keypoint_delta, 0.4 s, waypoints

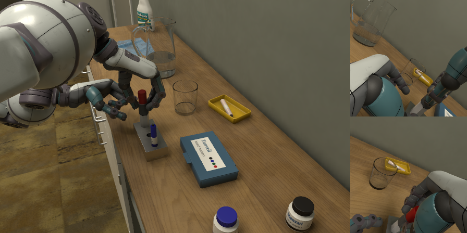R -100 440 684, -1 100 1, 100 1 8, 17, tips 22 39 153, 34 77 154, 9 77 154. L -147 477 708, 82 38 -43, -46 0 -89, 27, tips 22 -25 153, 22 -91 154, 9 -54 93. Base. Camera 556, -1 58 81, 100 2 0

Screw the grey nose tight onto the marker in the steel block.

R500501503524501517479501477t501514496i499495498m499493497 L500501500498499497502499505t500500500i500500500m500500500 B500500500
